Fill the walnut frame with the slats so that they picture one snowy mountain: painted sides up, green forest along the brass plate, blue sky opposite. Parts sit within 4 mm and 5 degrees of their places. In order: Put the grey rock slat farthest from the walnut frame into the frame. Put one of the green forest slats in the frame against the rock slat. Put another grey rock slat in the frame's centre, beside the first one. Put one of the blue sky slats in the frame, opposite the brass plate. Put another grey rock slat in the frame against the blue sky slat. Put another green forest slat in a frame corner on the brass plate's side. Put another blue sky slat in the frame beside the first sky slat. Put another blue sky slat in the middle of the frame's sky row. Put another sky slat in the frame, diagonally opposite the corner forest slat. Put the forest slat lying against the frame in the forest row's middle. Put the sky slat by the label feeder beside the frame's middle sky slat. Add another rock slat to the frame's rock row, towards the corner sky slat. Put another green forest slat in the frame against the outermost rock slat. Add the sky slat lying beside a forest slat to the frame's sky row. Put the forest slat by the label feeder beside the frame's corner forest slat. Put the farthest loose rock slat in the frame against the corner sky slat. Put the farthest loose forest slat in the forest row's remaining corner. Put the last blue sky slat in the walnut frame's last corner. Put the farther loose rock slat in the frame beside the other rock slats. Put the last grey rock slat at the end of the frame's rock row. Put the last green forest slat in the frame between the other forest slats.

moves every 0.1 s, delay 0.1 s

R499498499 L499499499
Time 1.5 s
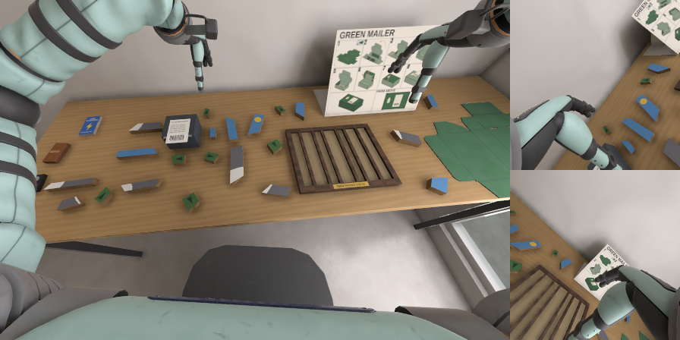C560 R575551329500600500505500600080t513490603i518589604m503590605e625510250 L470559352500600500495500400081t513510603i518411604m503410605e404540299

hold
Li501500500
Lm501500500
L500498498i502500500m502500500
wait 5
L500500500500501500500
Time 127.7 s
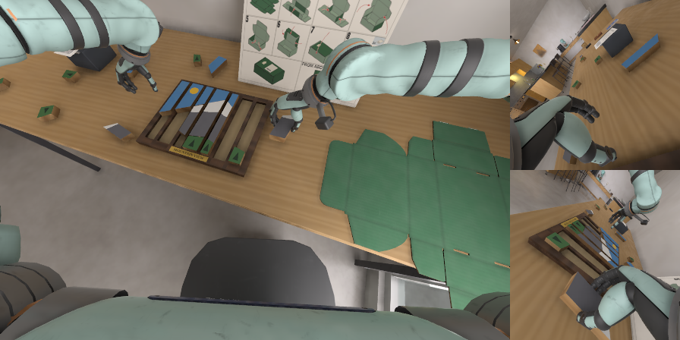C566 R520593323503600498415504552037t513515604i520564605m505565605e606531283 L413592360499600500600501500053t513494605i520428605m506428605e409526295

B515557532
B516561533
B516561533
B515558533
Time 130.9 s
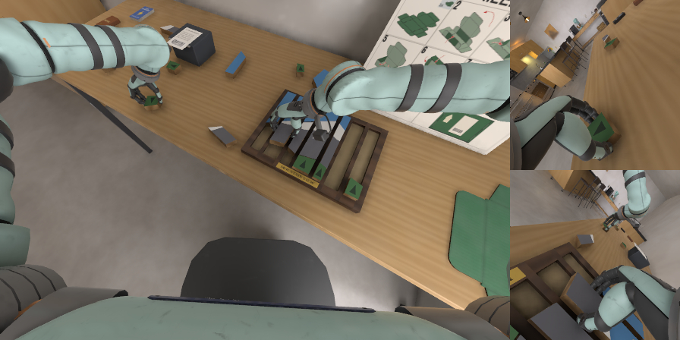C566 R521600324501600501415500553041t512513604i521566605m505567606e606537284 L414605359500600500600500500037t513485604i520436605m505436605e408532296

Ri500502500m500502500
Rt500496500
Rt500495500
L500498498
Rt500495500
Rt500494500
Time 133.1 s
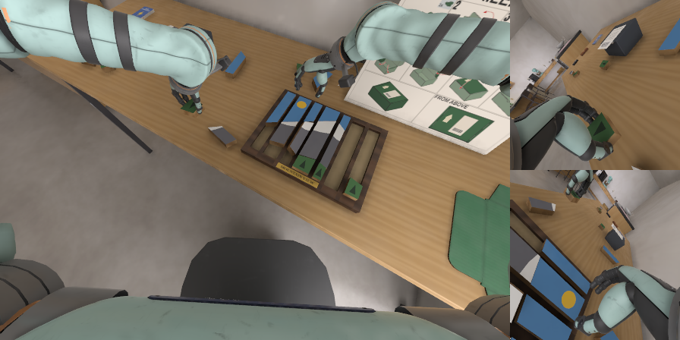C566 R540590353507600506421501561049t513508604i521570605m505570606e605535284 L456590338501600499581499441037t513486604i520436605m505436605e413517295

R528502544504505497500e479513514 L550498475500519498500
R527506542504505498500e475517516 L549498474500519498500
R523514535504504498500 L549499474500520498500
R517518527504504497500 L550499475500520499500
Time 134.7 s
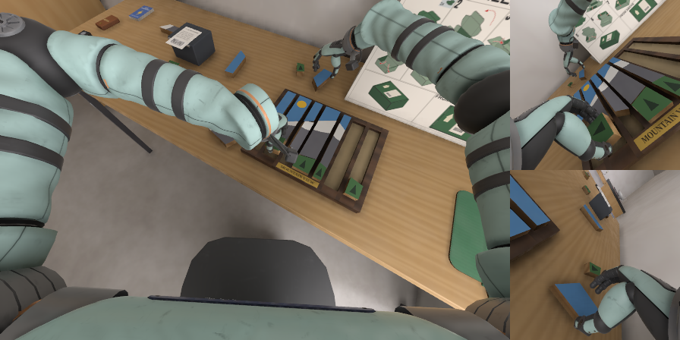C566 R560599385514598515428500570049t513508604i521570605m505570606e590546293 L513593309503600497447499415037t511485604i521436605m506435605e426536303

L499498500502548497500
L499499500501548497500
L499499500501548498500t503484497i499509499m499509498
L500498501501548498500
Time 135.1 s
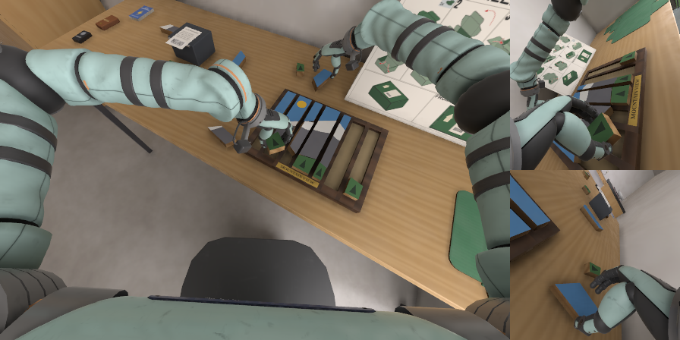C566 R560599385514598515428500570049t513508604i521570605m505570606e590546293 L513593309503600497404502473037t511485604i521436605m506435605e416541300

L501498500501548498500
L500498499501544498500
L500501499501529498500
L500504498500513499500
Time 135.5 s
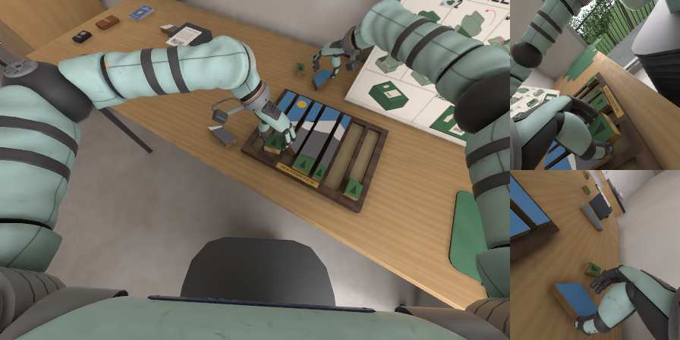C566 R560599385514598515428500570049t513508604i521570605m505570606e590546293 L513593310503600498409504542037t513485605i520436605m505436605e422548301

L499503498
hold
hold
hold
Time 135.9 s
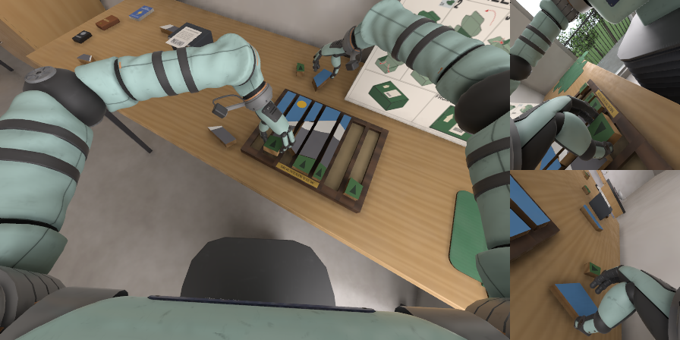C566 R560599385514598515428500570049t513508604i521570605m505570606e590546293 L513594309504600497415505552037t513485605i520436605m505436605e424550302

hold
hold
R498497498 L499499500
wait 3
R499506498 L499501499501501499500
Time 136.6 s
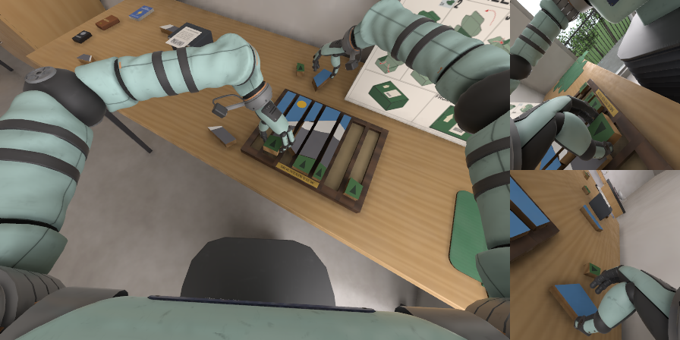C566 R559598385514598515428500570049t513508604i521570605m505570606e590546293 L513594310504600497414505552037t513485605i520436605m505436605e424550302

R498512498t500504500i499497500m500497499 L499505498501501498500
R498511498t500509500i499491500m500491499 L499507498t500484496m500507498
R499507498500500500500t500512500i500488500m500488500 L499507499
Rt500503500i500499500m500499500 L501506501
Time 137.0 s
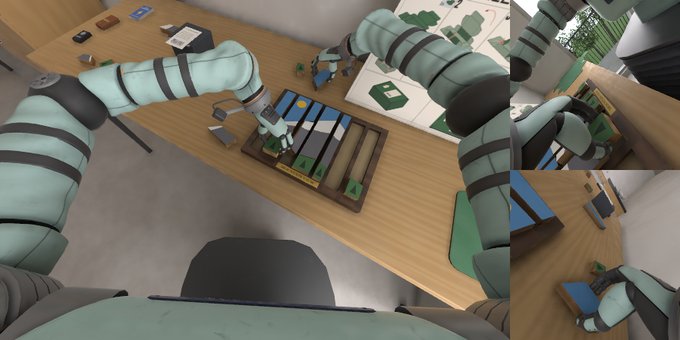C566 R559603385514598514428500570039t513513604i520564605m505565605e589548293 L513597309506600498415506552037t513485604i520436605m505436605e423552301

Rt500507499i500498499m500499499 L502504502
R500499498t501513498i499495499m500496498 L501503501
Rt501515497i499493499m500493498 L500502500
Rt501515497i499491499m500492498 L498501500
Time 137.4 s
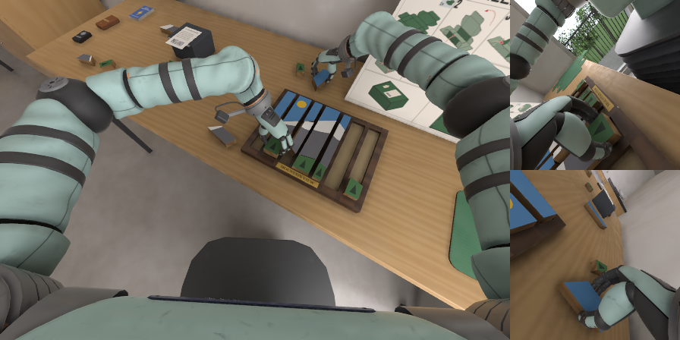C566 R559604385514598514428500570034t513517604i520563605m505563605e588549293 L513600310505600498415506552037t512485604i520436605m505436605e424554301

Rt501515497 L497500501
Rm500492498 L498501500501500502500
L500502499502500503500t501488498i499507499m500506499
L500502498502501503500t500496500i500503500m500502500
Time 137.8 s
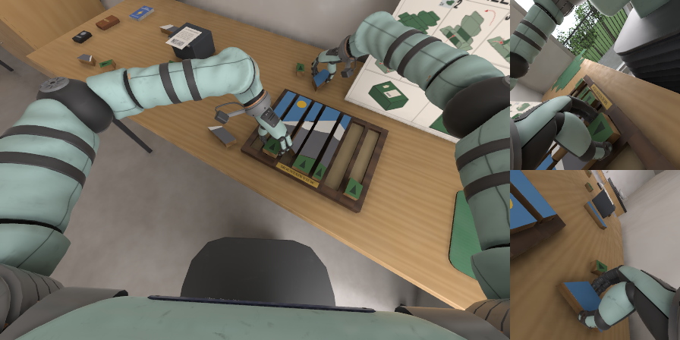C566 R559604385514598514428500570033t513517604i520562605m506563605e588549293 L513601311504600499415504552037t512485604i520436606m505435605e424554301

L500501498t500501500i500499500m499500500
L500500498501500501500t500502500m500499500
Lt500502500i500498500m500498500
Lt500502500i500498500m500498500
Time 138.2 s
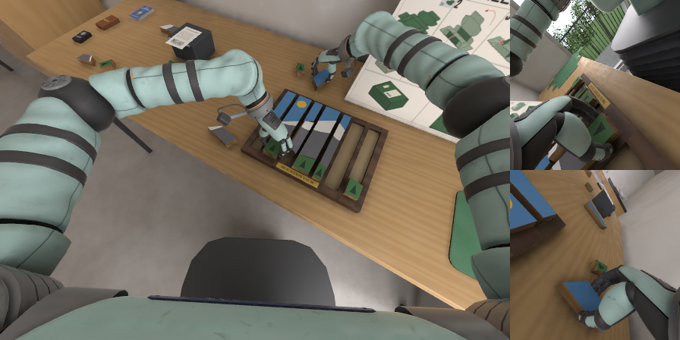C566 R559604385514598514428500570033t513517604i520562605m506562605e588549293 L513602311501600501415501553041t512487604i520434606m505434606e425554302

Lt500505500i500494500m500494500
Lm500495500
Li500497500m500497500
R499497498 L500498499
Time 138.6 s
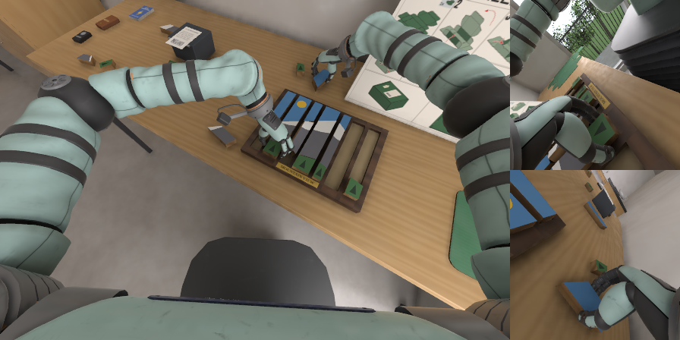C566 R559604385514598514428500570033t513517604i520562605m506562605e588549293 L513602310501600501415501553050t512492604i520429606m505429606e425554302

R499484498 L500488499
R499469498 L500476499t501497501m500502500
R499472497t502516497 L512472503t501494501i500506500m500508500
R499487497 L529474509i500511500m500510500
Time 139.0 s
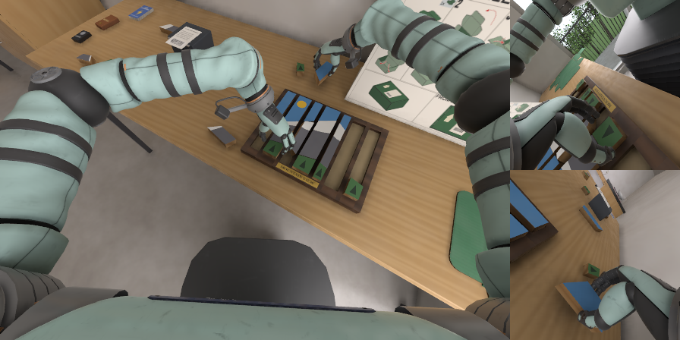C566 R559596385514598514428500570033t513517604i520562605m506562605e590546293 L514595311501600501415501553049t512491605i520429606m505430606e425551302

L542483515500499500500t500496500m500505500
L547493517500499501500t500497500m500504500
L536500512t500496500
L520503506t500496500e525500498
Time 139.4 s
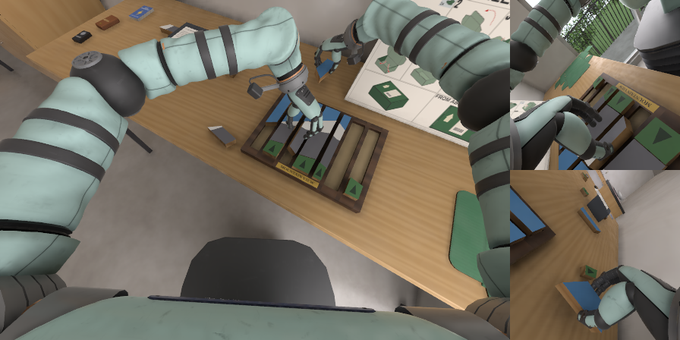C566 R559595385514598514428500570033t513517604i520562605m506562605e590545293 L529590317500600500415500553036t513486605i520439606m505437606e443547305

L508502502t500496499i499502499m500503499
Lt500498500i499500500m500501500
Lt500499500i500499500
Lm500499500
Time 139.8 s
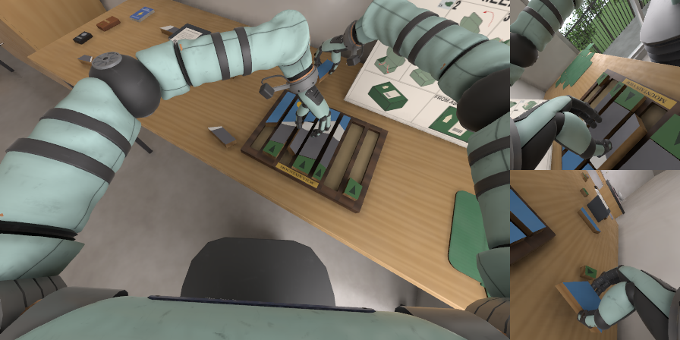C566 R559595385514598514428500570033t513517604i520562605m506562605e590545293 L535591319500600500415500552029t513482605i520440605m505440605e450547304

L499500499
L499505499
L500512499
L500512499
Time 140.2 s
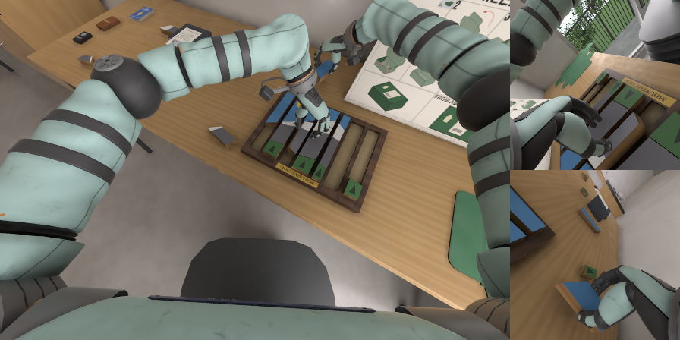C566 R559596385514598514428500570033t513517604i520562605m506562605e589545293 L535593319500600500415500552030t513482605i520439606m505439605e450548304

L499508499
L499505499
L499504499
hold
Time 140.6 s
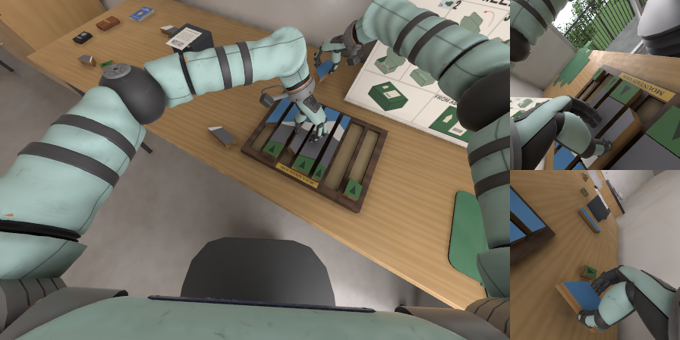C566 R559596385514598514428500570033t513517604i520562605m506562605e589545293 L535597319500600500415500552030t513482605i520439606m505439605e450550304

L498499499
L496498496
L495498493
L496498493
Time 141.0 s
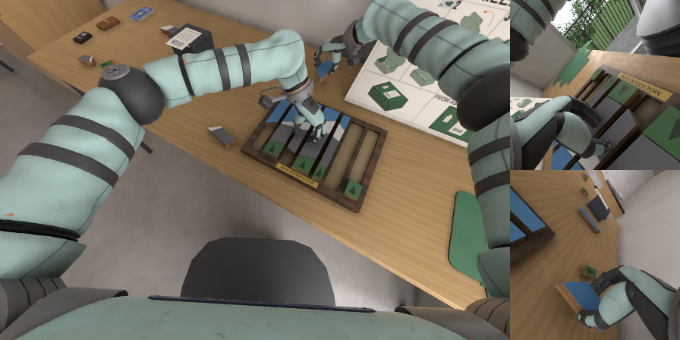C566 R559596385514598514428500570033t513517604i520562605m506562605e589545293 L534598318500600500415500552030t513482605i520439606m505439605e449551304

L497498496
L501498502
L505499508
L504499508
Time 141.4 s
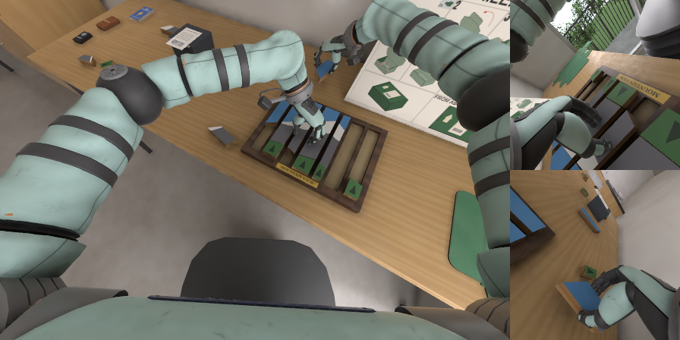C566 R559595385514598514428500570033t513517604i520562605m506562605e590545293 L535598318500600500415500552030t513482605i520439606m505439605e449551304

L501498503
L497498496
L493498490
L493498490
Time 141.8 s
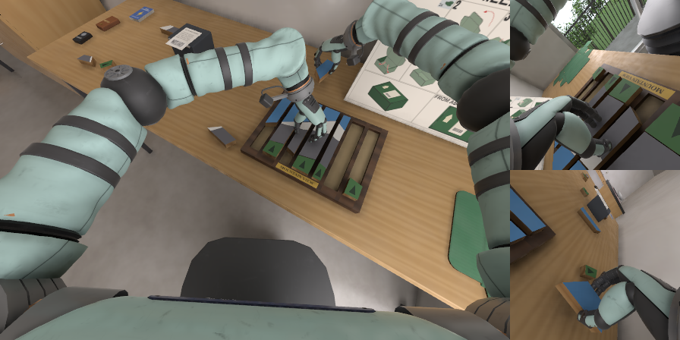C566 R559596385514598514428500570033t513517604i520562605m506562605e589545293 L535598319500600500415500552030t513482605i520439606m505439605e450551304

L497498494
L501499502
L505499508
L505498507
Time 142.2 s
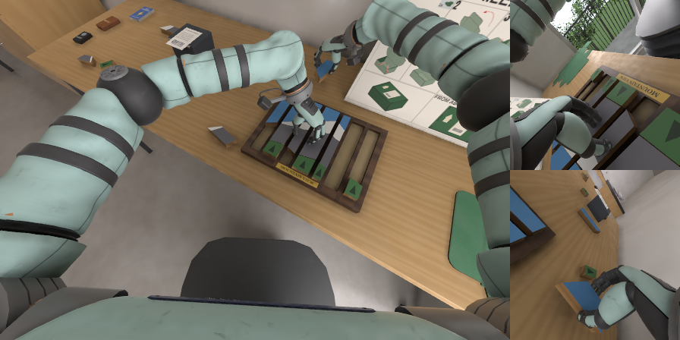C566 R559595385514598514428500570033t513517604i520562605m506562605e590545293 L534598319500600500415500552030t513482605i520439606m505439605e449551304

L502498503
L499498499
L497498495
Rm499493499 L496497495
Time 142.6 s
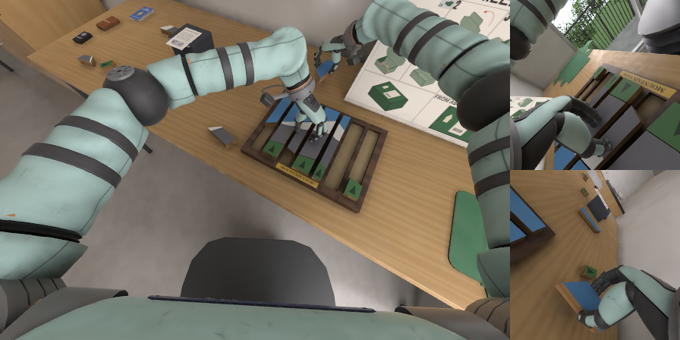C566 R559596385514598514428500570033t513517604i520562605m506562605e589545293 L536598320500600500415500552030t513482605i520439606m505439605e451551304

L497494497
L499486499
L500478499
L499482499
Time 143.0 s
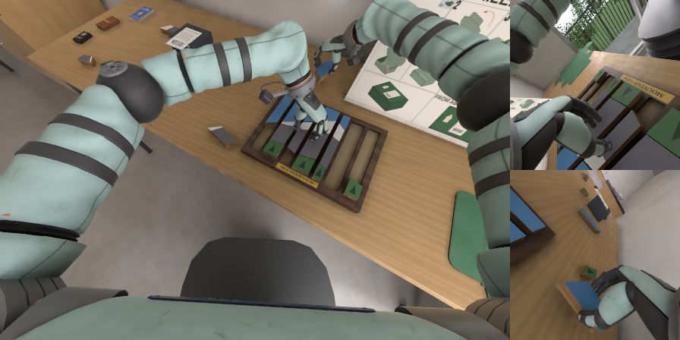C566 R559596385514598514428500570033t513517604i520562605m505562605e589545293 L535594319500600500415500552030t513482605i520439606m505439605e450550304

hold
hold
hold
R502487489500499500500 L490496500
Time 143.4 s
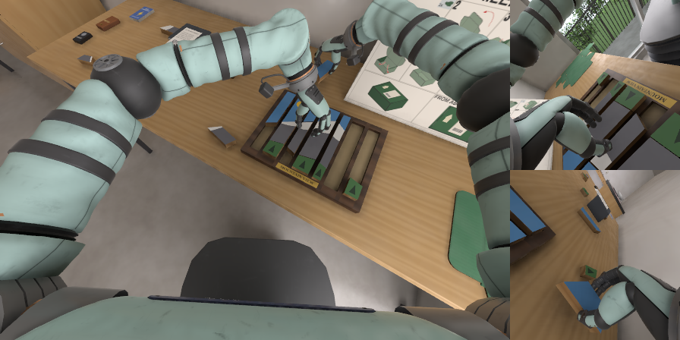C566 R559596385514598514428500570033t513517604i520562605m505562605e589545293 L535591319500600500415500552030t513482605i520439606m505439605e450547304

R504478479500497500500e523485489 L478495502e482497502
R506483469501496501500e530486483 L467496503e472497502
R508493462500496501500 L459497505
R509498456500496501500 L453498507
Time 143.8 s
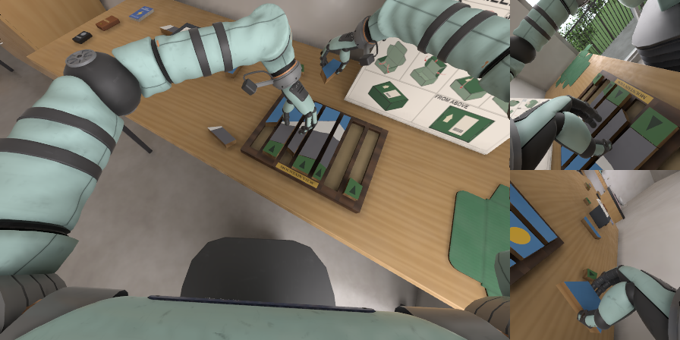C566 R561590375513598516425499566033t513517604i520562605m505562605e600539288 L524590321500600501415500552030t513482605i520439606m505439605e442546305

R510500453500496501500 L449499508
R510498453499496501500 L448499508
R510498453499496501500 L448499508
R510499452499495502500 L448499508
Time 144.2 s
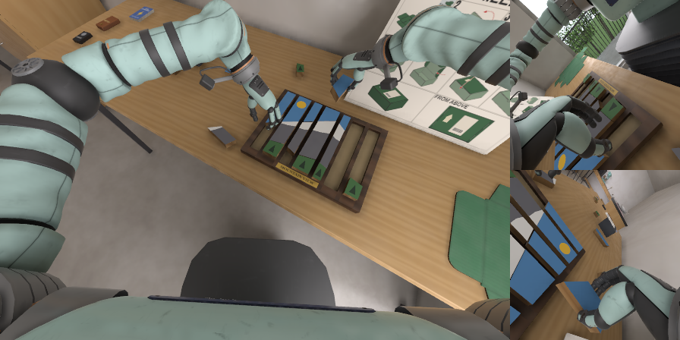C566 R566590356511598518422497562033t513517604i520562605m505562605e616536274 L503590325501600501415500552030t513482605i520439606m505439605e423547302

R511499452499495502500 L448499508e468497488
R511499452500496501500e519489466 L448499508e470495487
R510500454500496501500 L449499507
R508503461499496501500 L456498506
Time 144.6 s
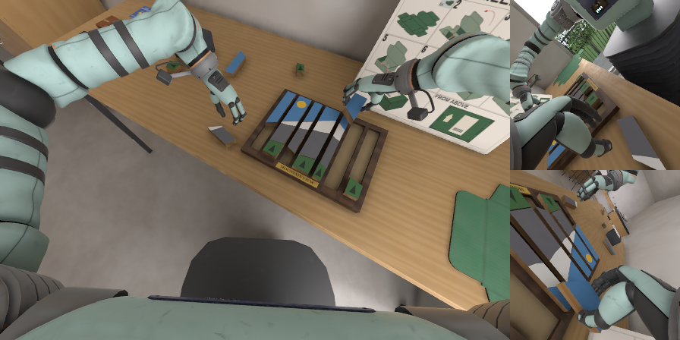C566 R571590336508598520418495557033t513517604i520562605m505562605e626532258 L480590328501600501415500552030t513482605i520439606m505439605e408546296

R506508469499496501500 L466499505
R504510480499496501500 L479500504
R502508489 L489499502
R501503495
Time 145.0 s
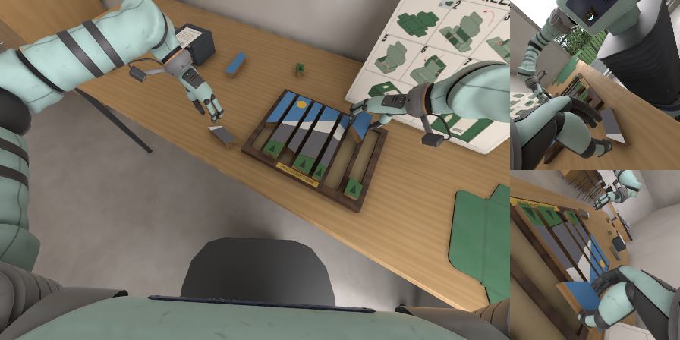C566 R574594325506598520415495552033t513517604i520562605m505562605e631529248 L468590331501600500415500552030t513482605i520439606m505439605e400545292

R500499498500500500500
Rt500516496
hold
hold
hold
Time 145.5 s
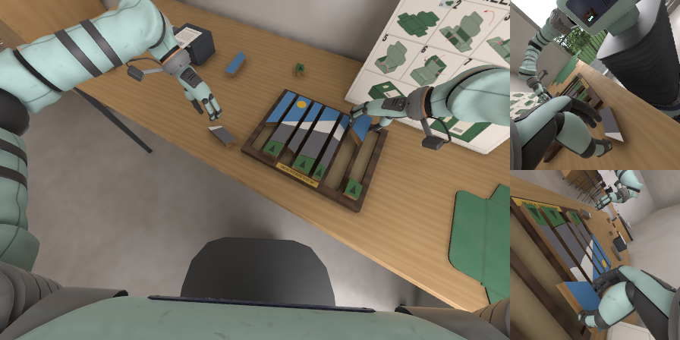C566 R574594324506598520415495552033t513517604i520562605m505563605e631530247 L467590331500600500415500552030t513482605i520439606m505439605e400545292

hold
R500499500
hold
hold
hold
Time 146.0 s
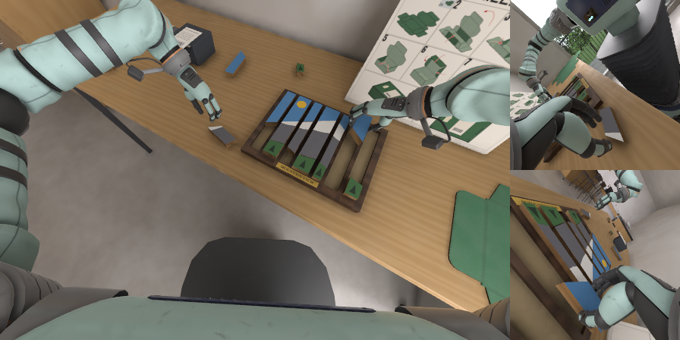C566 R574594324506598519415495552033t513517604i520562605m505563605e631530247 L467590331500600500415500552030t513482605i520439606m505439605e400545292

R499504499501500500500
R499508498
R500509498501500499500
R500508499
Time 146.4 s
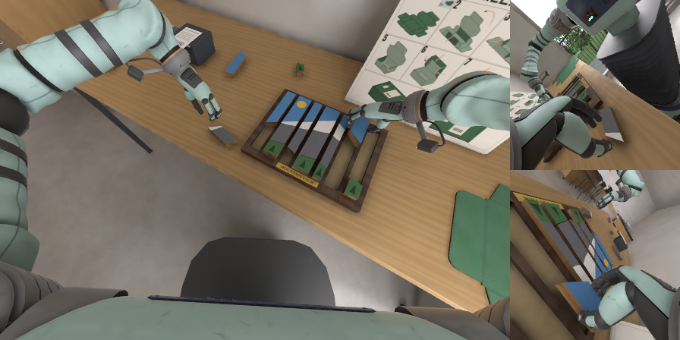C566 R574597324506598520415494552033t513517604i520562605m505563605e631531247 L467590331500600500415500552030t513482605i520439606m505439605e400545292

R499505499
R500503499
R501501498
R502500497
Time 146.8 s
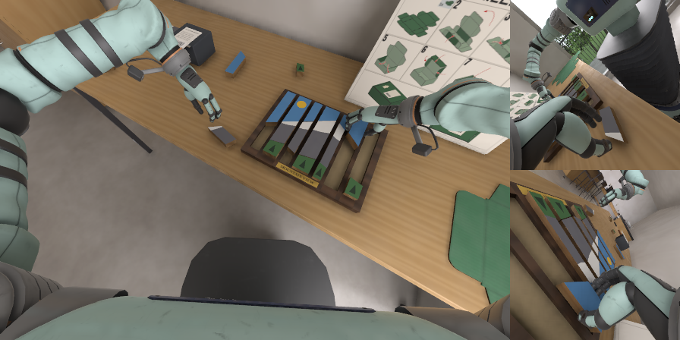C566 R574600324506598521415495552033t513517604i520562605m505563605e631532248 L467590331500600500415500552030t513482605i520439606m505439605e400545292

R501499498499500498500
R499499499498500497500t501512498i499493499m500494499
R499499501498500497500t500503500i500497500m500498500
R500498502t500499500i500501500m500500499
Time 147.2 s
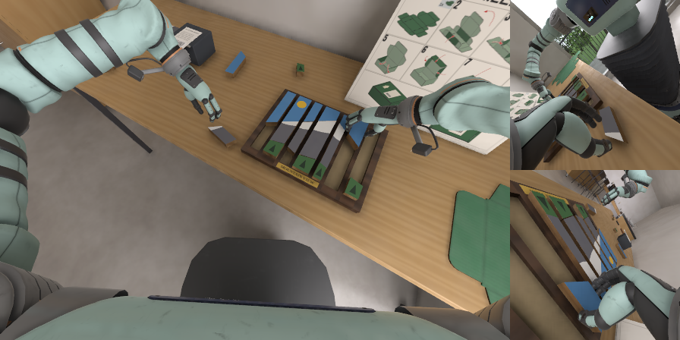C566 R574600324509598519415498552033t512517604i520563606m505563606e631532248 L467590331500600500415500552030t513482605i520439606m505439605e400545292

R500498501500500499500t500499500m500501500
R500498500t500498500i500502500m500502500
Rt500498500i500502500m500502500
Rt500497500i500504500m500503500
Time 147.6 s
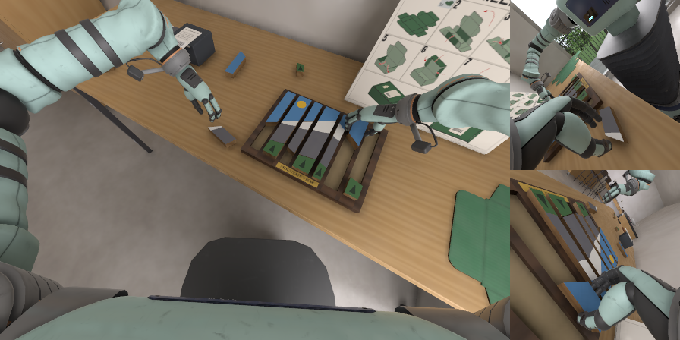C566 R575600325510598518415499552038t512515605i520565606m505565606e630532250 L467590331500600500415500552030t513482605i520439606m505439605e400545292

hold
L500499497t500502500i500498500m500498500
R500498498i500503500 L501499489500505500500t500505500i500495500m500495500
R500497498i500504500m500502500 L503498479500511500500t500505500m500495500
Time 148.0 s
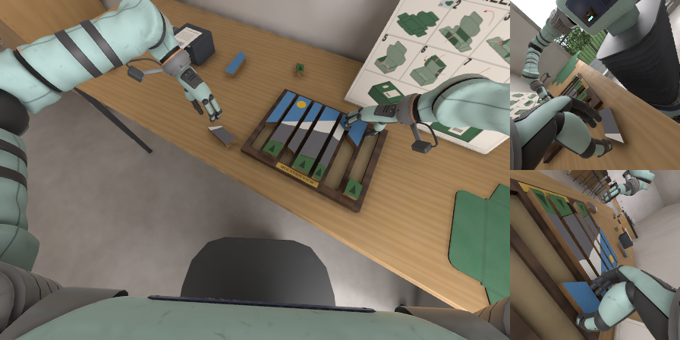C566 R575600325510598518415499552041t512512605i520566606m505567605e630532250 L467590330500600500415500553032t513483605i520438606m505438605e400545292

R500494499m500501500 L504498467500515500500
R500490499 L504498457500518500500
R499483498i500500499 L497499451499519500500
R499479498i500498500 L488499449499519500500
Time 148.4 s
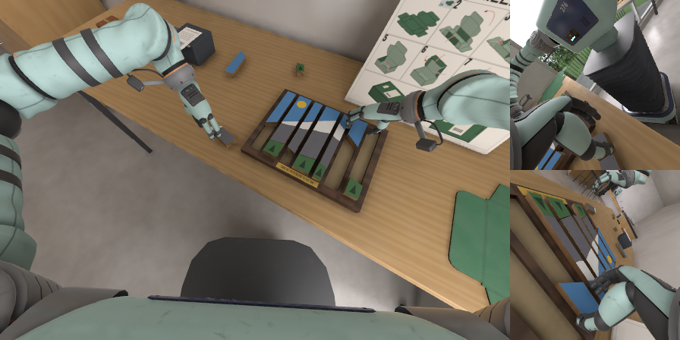C566 R575597324510598518415499552044t512512604i520570606m505568606e630531248 L469590315500600501430499572040t513487605i520434606m505434605e397545290

R499485499m500499500 L477499453499519500500
L466498460499519500500e479490480
Ri500499500 L457499469499519500500
L454499478499519500500
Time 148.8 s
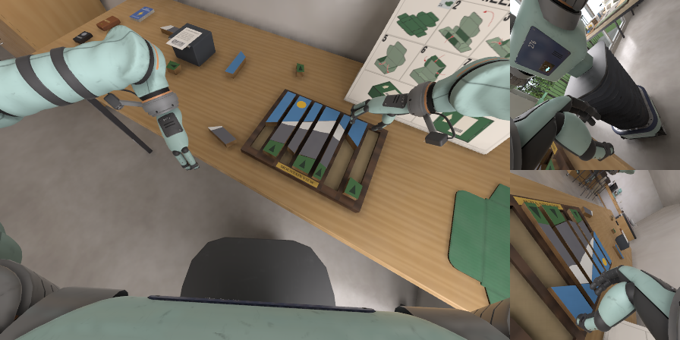C566 R575593324510598518415499552043t512512604i520568606m505567606e631529248 L457590296501600501454499589040t513487605i520434606m505434605e388543282

R500498499 L458501486499519501500e486482482
L466502492499518501500e495470490
L478503496499513501500e501476497
L488504498499508501500
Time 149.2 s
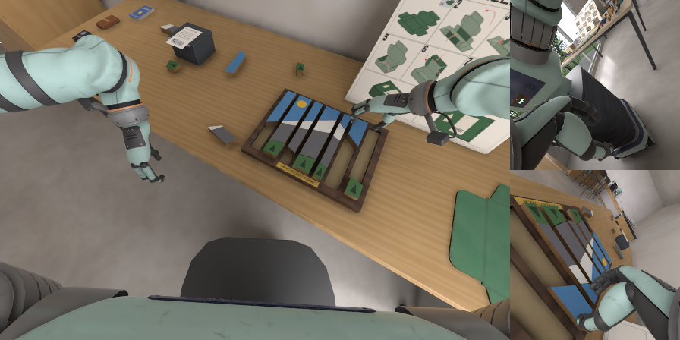C566 R575592324510598518415499552043t512512604i520567605m505567606e631529247 L441591291501600501479500598040t513487605i520434606m505434605e382533273

L495503499
R499499499 L498501499
hold
hold
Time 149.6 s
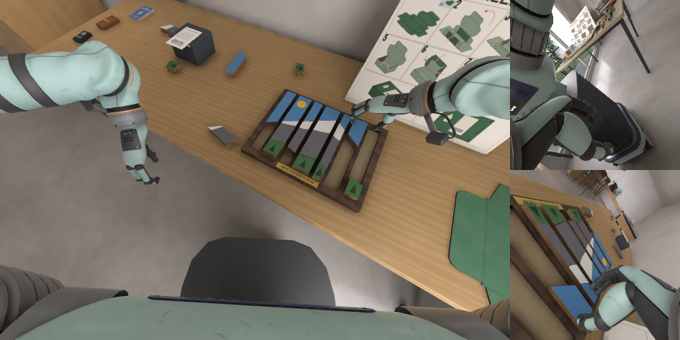C566 R575593324510598518415499552043t512512604i520567605m505567606e631529247 L439592291500600500483500599040t513487605i520434606m505434605e382532273

hold
B501503499
B503508497
B504514495
B506520492
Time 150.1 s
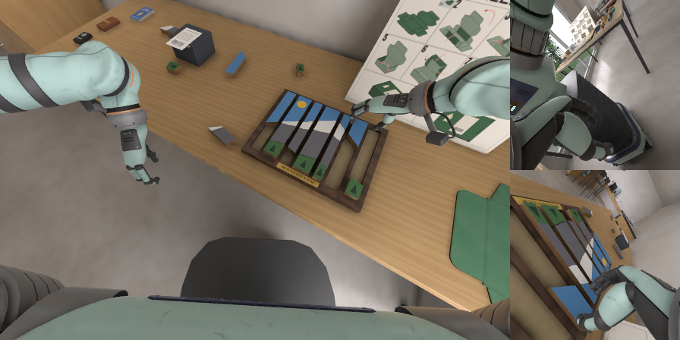C566 R575593324510598518415499552043t512512604i520567605m505567606e630529248 L439592291500600500483500599040t513487605i520434606m505434605e381532273

B508525490
B510530488
B512535486
B514541484
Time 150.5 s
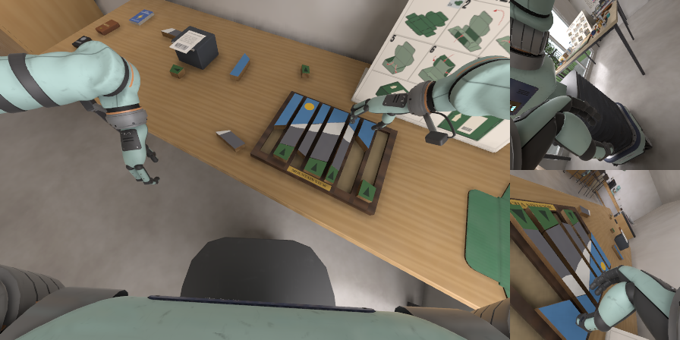C566 R575593324510598518415499552043t512512604i520567605m505567606e630529248 L439592291500600500483500599040t513487605i520434606m505434605e381532273

B515545483
B516549481
B518553479
B519556478
